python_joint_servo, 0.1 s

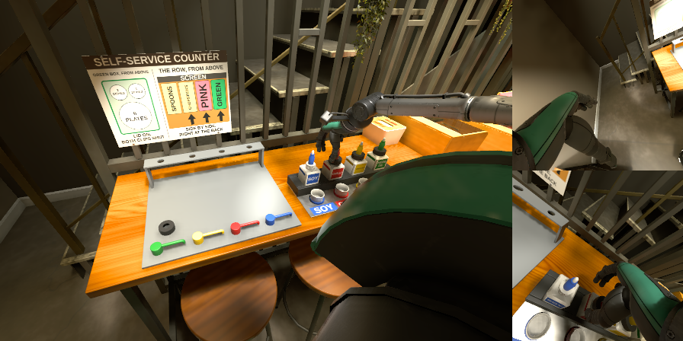R joints 57 111 -75 94 88 -37 20, 340 -669 138, 0 -1 -100, 87 -50 0, 51, tips 15 14 124, 24 80 126, 6 80 126, -10 40 66, -22 39 59. L joints 22 118 24 99 118 -92 19, 325 375 537, 0 0 -100, -100 0 0, 96, tips 15 12 123, 21 -106 124, 4 -106 125, -13 -107 122, -28 -104 102. Torso joints 399. Base. Head -45 36. Camera 67 -62 523, 57 -57 -59, -71 -71 1
right.servo_j([0.996, 1.943, -1.309, 1.633, 1.536, -0.647, 0.346])
right.gripper.move(0.051)
right.move_thumb(0.015, 0.014, 0.124)
right.move_index(0.024, 0.080, 0.126)
right.move_middle(0.006, 0.080, 0.126)
right.move_ring(-0.010, 0.040, 0.066)
right.move_little(-0.022, 0.039, 0.059)
left.servo_j([0.392, 2.056, 0.424, 1.732, 2.052, -1.612, 0.336])
left.gripper.move(0.096)
left.move_thumb(0.015, 0.012, 0.123)
left.move_index(0.021, -0.106, 0.124)
left.move_middle(0.004, -0.106, 0.125)
left.move_ring(-0.013, -0.107, 0.122)
left.move_little(-0.028, -0.104, 0.102)
torso.move(0.399)
base.move(0.000, 0.000, 0.000)
head.move(-0.785, 0.627)

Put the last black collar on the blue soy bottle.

right.servo_j([0.999, 1.913, -1.264, 1.756, 1.349, -0.716, 0.587])
right.gripper.move(0.052)
right.move_thumb(0.015, 0.013, 0.124)
right.move_middle(0.006, 0.080, 0.125)
right.move_ring(-0.010, 0.040, 0.065)
right.move_little(-0.021, 0.039, 0.059)
left.servo_j([0.391, 2.056, 0.424, 1.732, 2.052, -1.611, 0.337])
